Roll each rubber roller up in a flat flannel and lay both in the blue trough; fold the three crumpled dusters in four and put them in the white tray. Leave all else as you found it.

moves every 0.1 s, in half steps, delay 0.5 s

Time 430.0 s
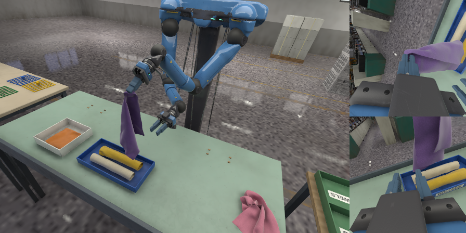C536 R482650419440524424422501562034e498633541 L456589412453556432517581556003e537609480

R461498515502530499500 L461500521
R461498515502530499503 L460498519
R461496515500528500500 L462498519
R463496516501526502500 L462500519
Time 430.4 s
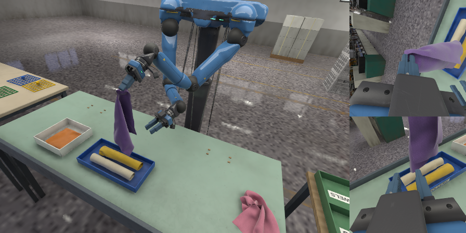C536 R475650421428529436434502575034e499632536 L448589415452556433517581556003e532606482

R467496515501524504500 L464500518
R468496512499524504500 L468500517
R470498512497522505500 L470498516
R474496511498518507500 L473498513
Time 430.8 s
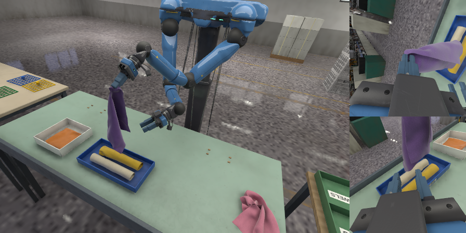C536 R465649425415531457455501589034e500630530 L438589420453557433517581556003e527602484

R478496509500514506500 L477498512
R484496507499512504500 L482500510
R491498505499508503500
L499498503
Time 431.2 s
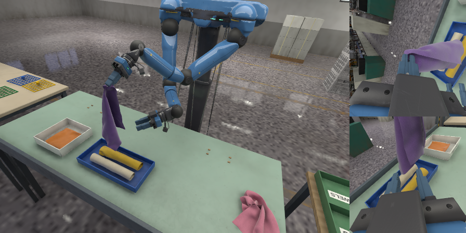C536 R459649428409529471470500595037e499628524 L431589424452557433518581556003e523598486

hold
hold
L500500500
hold
